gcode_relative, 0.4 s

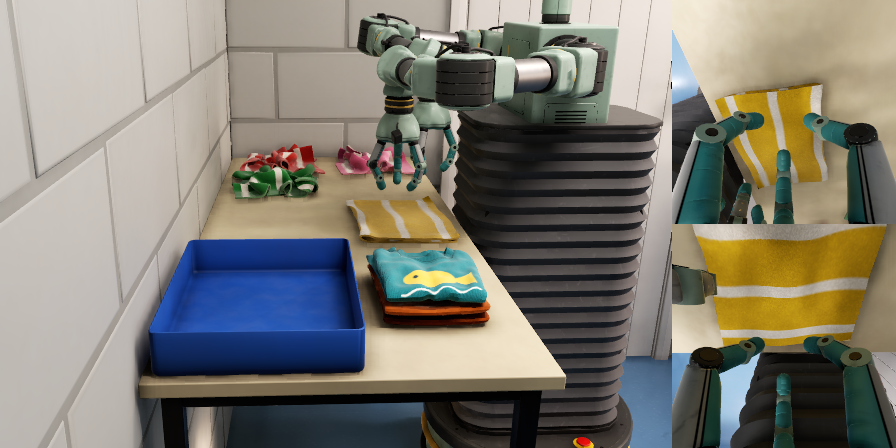R 311 66 140, -1 0 -100, -50 -87 1, 52, tips 0 -34 147, 29 17 147, -30 17 147. L 399 178 131, 0 0 -100, 94 35 0, 52, tips 0 34 147, 30 -17 147, -29 -17 147. Base. Camera 600 1597 506, -5 -95 -31, -100 5 1

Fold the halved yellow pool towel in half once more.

T1 G91 G1 X-4.4 Y23.5 Z-2.2 A-0.1 B-0.5 C15.9 S51.3
T2 G91 G1 X13.0 Y0.9 Z-6.9 A-0.1 B0.2 C5.7 S52.1
